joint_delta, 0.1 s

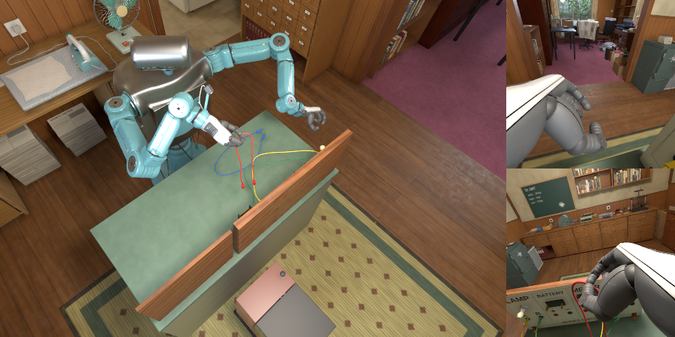R joints 104 17 -39 97 50 -95 99, 592 -22 457, 29 74 -60, 93 -36 1, 0, tips 18 38 106, 20 50 108, 6 45 65. L joints 125 59 -125 106 -139 83 -15, 625 442 159, 70 6 -71, 7 -100 -1, 14, tips 17 -26 107, 17 -68 108, 6 -43 75. Torso joints 201. Base. Camera 1050 -445 1294, -35 37 -86, 68 74 4

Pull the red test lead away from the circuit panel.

R492558503619515438594501t500505498i501495497m500500499 L497498499499499499503501t500500500i500500500m500500499 T502 B500500500
